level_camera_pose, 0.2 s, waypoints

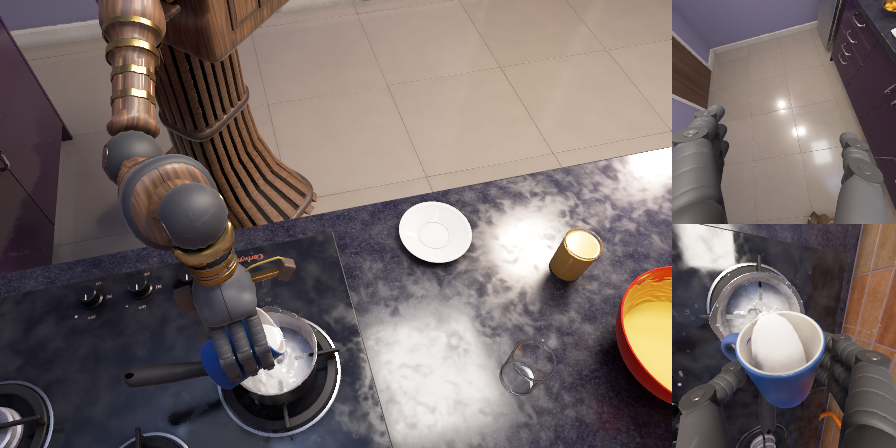R -127 709 272, 15 95 -28, 32 -32 -89, 70, tips 0 -46 145, 23 42 147, 0 42 147, -23 41 147. L 408 447 1443, 66 73 17, 2 20 -98, 126, tips 0 76 145, 23 -74 147, 0 -74 147, -23 -74 147. Camera 885, 0 83 56, 100 0 0
R468677318515595472532468411070t500500500i500500500m500500500r500500500 L602612611566573517502520402126t500500500i500500500m500500500r500500500

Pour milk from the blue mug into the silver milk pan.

R468677318513595471533469411055t500530494i500482498m500483498r500484498
